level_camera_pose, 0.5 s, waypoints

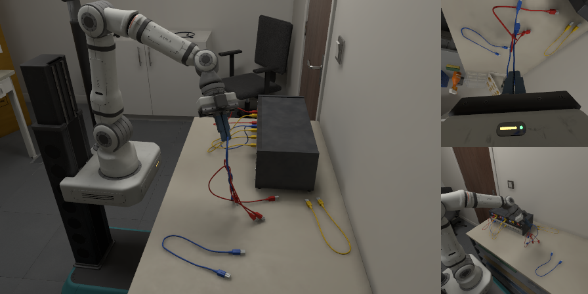R 9 483 875, 24 76 -60, 93 0 38, 2. Base. Camera 745, -1 51 86, 100 1 0
R502621469524576440593500538002 B500500500

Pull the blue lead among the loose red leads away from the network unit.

R492642468525575438593500537000
